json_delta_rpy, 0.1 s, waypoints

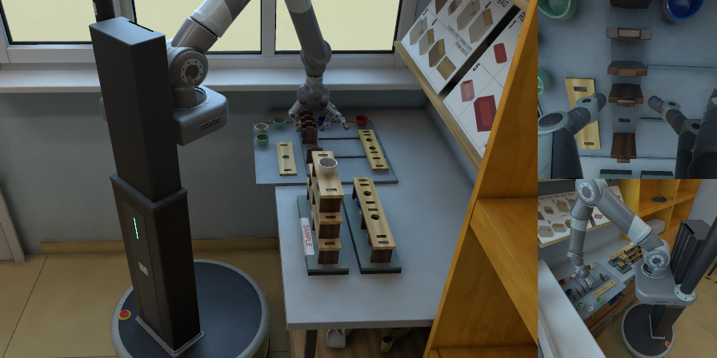R 548 -82 89, 0 0 -100, 73 -68 0, 63, tips 0 -44 176, 30 122 160, 0 42 178, -30 124 157. Base. Camera -738 -1117 1015, 59 57 -58, 70 -71 1

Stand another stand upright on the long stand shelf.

{"arm": {"position": {"x": 0.0, "y": 0.0, "z": -14.0}, "rotation": {"roll": -0.3, "pitch": 0.3, "yaw": -0.4}, "grip": 0.33, "thumb": {"thumb_x": 0.0, "thumb_y": 6.4, "thumb_z": 0.0}, "index": {"index_x": 0.0, "index_y": 2.7, "index_z": -2.6}, "middle": {"middle_x": 0.0, "middle_y": -6.5, "middle_z": 0.0}, "ring": {"ring_x": 0.0, "ring_y": 0.7, "ring_z": -0.4}}, "base": {"forward": 0.1, "left": 0.0, "turn_left": 0.0}}
